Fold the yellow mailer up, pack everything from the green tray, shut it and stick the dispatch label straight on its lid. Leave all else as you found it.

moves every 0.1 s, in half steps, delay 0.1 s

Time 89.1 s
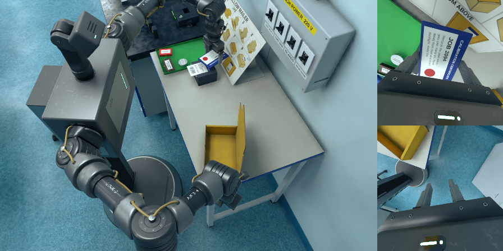C559 R517760329502599513578507438041e470670283 L518783525500600500565500424096e466693553

L517498359500472500500e578484434
L499498360500472500500e569494434
L489500358500472500500e567502431
L485500359499474499500e566500421
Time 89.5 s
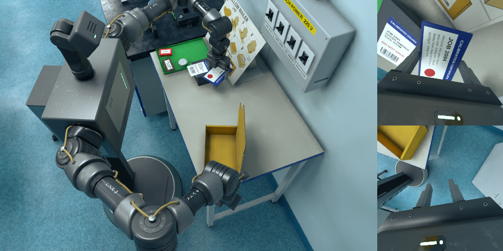C559 R516760329502599513578507438041e470670283 L520783492500600501580501440096e486691536

L485500356497474500500e568490405
L489500358499474501500e567488395
L493500360499474501500e561494387
L497500361500476500500
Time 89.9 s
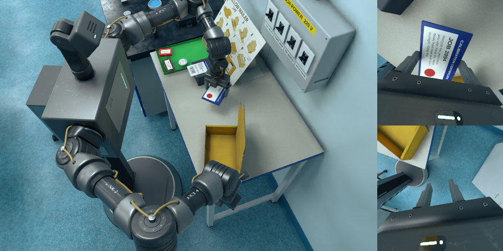C559 R517760329502599513578507438041e470670283 L518783463500600500590500456096e500689515

L499502365500476500500e546498379
L503500367500476500500e538490376
L507500369499476499500e528494377
L508500367499478499500e519504376
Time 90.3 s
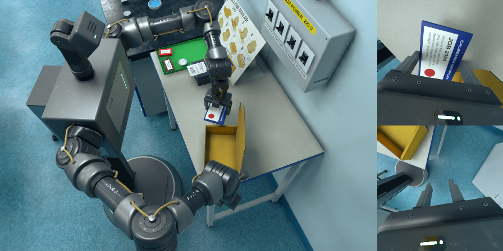C559 R517760329502599513578507438041e470670283 L518784439499600501595501469096e506689495

L507502369500478500500e511510376
L508500367500478500500
L508502370499478499500
L506500386499480499500e488508389
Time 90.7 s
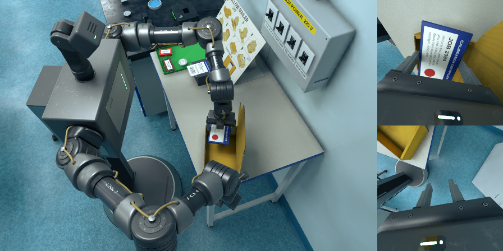C559 R517760329502599513578507438041e470670283 L520784408499600500599501487096e508691463

L504500412499484499500e483494407
L503500453e488488449
L502500485
hold
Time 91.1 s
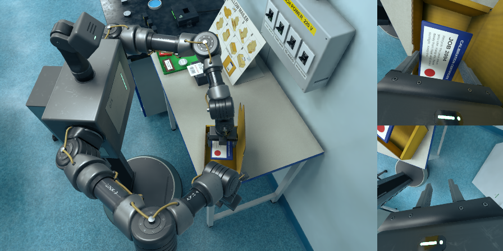C559 R516760329502599513578507438041e470670283 L521784396500600500600500494096e506690450

hold
hold
hold
hold
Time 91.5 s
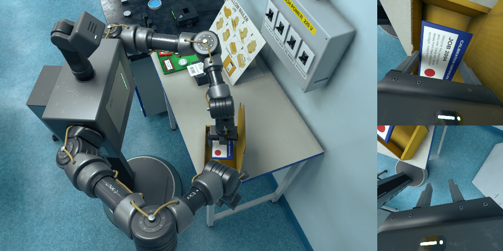C559 R517760329502599513578507438041e470670283 L521784397500600500600500494096e506690451

L497500500
hold
hold
hold
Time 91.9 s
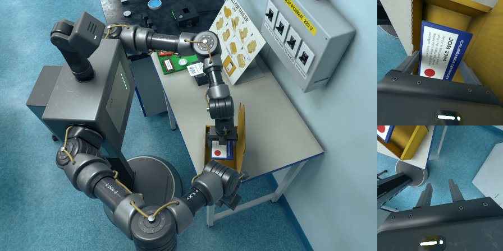C559 R516760329502599513578507438041e470670283 L520784396500600500600500494096e506690451

hold
L500526500
L500556503
L500578503
L501582504
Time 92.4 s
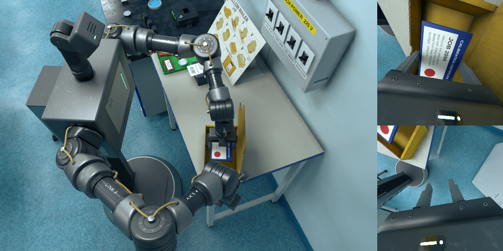C559 R516760329502599513578507438041e470670283 L520792397500600500600500494096e506697449

L501574501500500500500
L500560503
L500542500
L499528501
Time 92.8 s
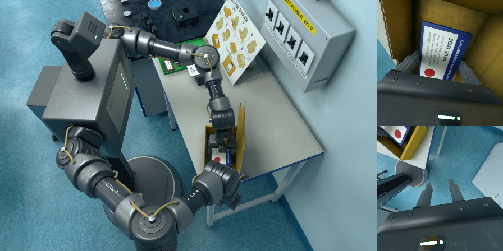C559 R517760329502599513578507438041e470670283 L521805397499600500600501494096e505705448

L500514500
hold
L500500500
hold
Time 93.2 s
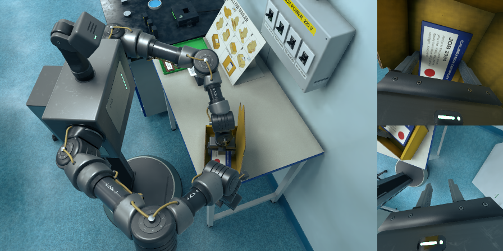C559 R517760329502599513578507438041e470670283 L521809397500600500600500494096e505708447

hold
L500500500500500500512
hold
hold
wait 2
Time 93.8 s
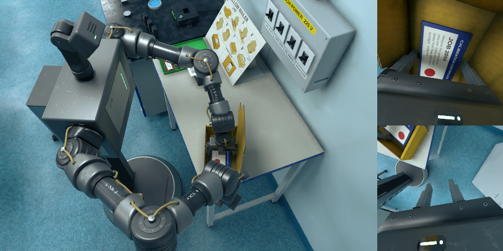C559 R516760329502599513578507438041e470670283 L521809397500600500600500494108e504708447

hold
L499482501e503480500
L499452501
L501420501
L499400501
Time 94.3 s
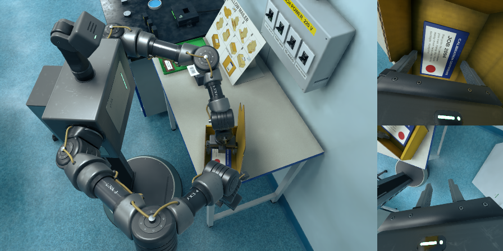C559 R517760329502599513578507438041e470670283 L521803397500600500600500494108e505704448

L498402513500502500500
L499418531501506499500
L498446559503512500500e509450557
L496474593503516500500e511464585
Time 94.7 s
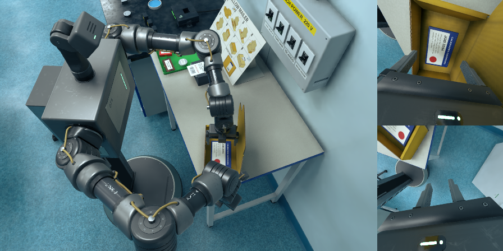C559 R516760329502599513578507438041e470670283 L520785401501600500600499491108e507691454

L495492622501520499500e508472607
L493498637503524497500e503478622
L493496640503526497500
L493496640504526499500
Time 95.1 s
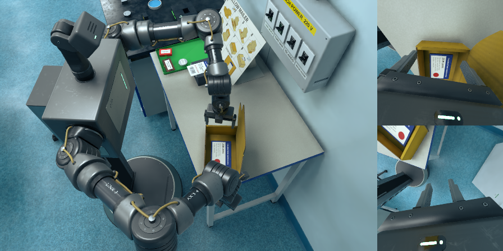C559 R517760329502599513578507438041e470670283 L519782429503600502596498474108e508684481

L493498640504526499500
L491498641503526497500e468484625
L491498641503526497500
L488498641503526497500
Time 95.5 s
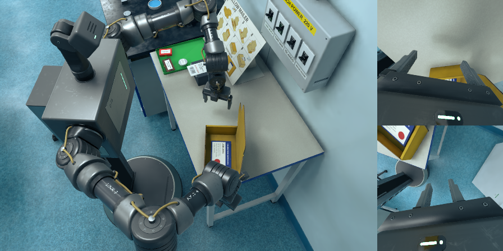C559 R517760329502599513578507438041e470670283 L518782454505600503591497458108e504682500

L484498639504528499500
L481498639504528496500
L479498636504530496500e418516621
L474498638504530496500
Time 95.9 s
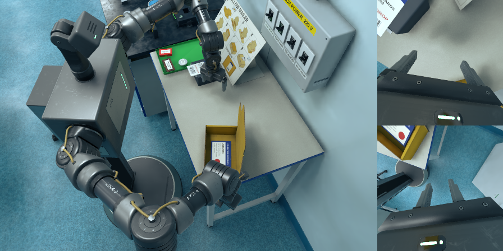C559 R517760329502599513578507438041e470670283 L515781483508600504581496441108e492681526

L472498638504530496500
L470500639504530496500
L465500633504532496500
L456500630506534497500
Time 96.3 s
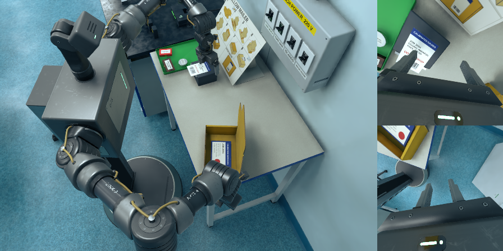C559 R516760329502599513578507438041e470670283 L509781515512599504564495423108e465687554

L441498625506534497500
L427498616504534496500
L411498604504534496500
L397500589504534496500
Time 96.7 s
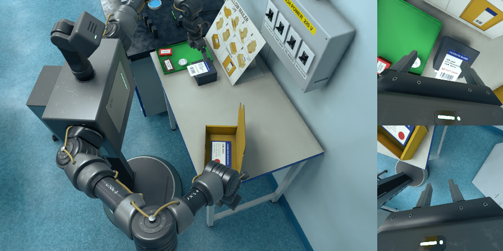C559 R517760329502599513578507438041e470670283 L497781536515599503546496411108e443693565

L386500577504532496500e335548516
L382500570504530496500e337520500
L378498571506530497500e343482489
L383498567506532497500e352460478
